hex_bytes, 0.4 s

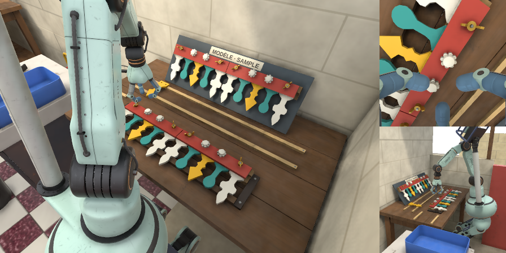R -190 545 699, 0 100 0, 60 0 80, 35, tips 0 -26 133, 22 13 133, -22 12 133. Base. Camera 676, -1 71 70, 100 2 0

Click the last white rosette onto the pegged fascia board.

6B26354BC800800800BF8800800800800800800800800800800800800
